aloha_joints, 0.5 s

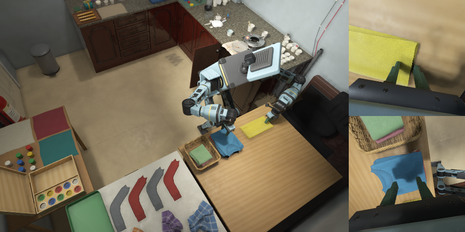R joints 142 66 -88 108 102 -104 -45, 475 -356 936, 0 0 -100, -100 0 0, 48. L joints 123 36 -93 109 89 -80 73, 491 112 780, 1 -13 -99, 0 99 -13, 35. Torso joints 280. Base. Camera 1040 -1101 2361, -49 27 -83, 45 89 3
[2.150, 0.627, -1.623, 1.899, 1.558, -1.389, 1.269, 0.32, 2.470, 1.145, -1.536, 1.889, 1.786, -1.816, -0.794, 0.44, 0.280, 0.000, 0.000, 0.000]

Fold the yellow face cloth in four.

[2.141, 0.626, -1.628, 1.899, 1.547, -1.382, 1.272, 0.32, 2.470, 1.145, -1.536, 1.889, 1.786, -1.816, -0.794, 0.44, 0.280, 0.000, 0.000, 0.000]
